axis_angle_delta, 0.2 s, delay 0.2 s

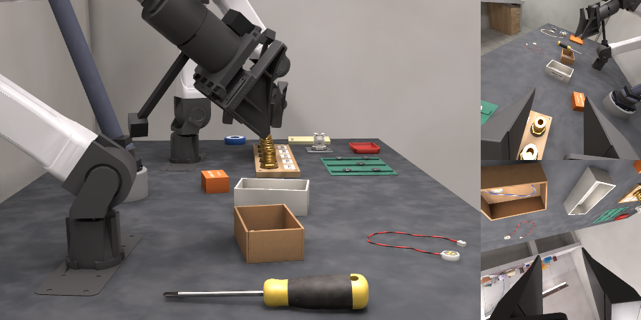R 240 -205 154, 62 51 -60, -51 84 19, 62. L 233 202 158, 17 -95 -25, -97 -20 10, 75. Camera 296 -958 258, -9 98 -20, 100 9 -1

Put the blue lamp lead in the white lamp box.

right position: 0.4 -0.1 -1.3; rotation: -0.25 0.05 0.97 16.3; gripper: 5.3
left position: 0.0 0.0 0.0
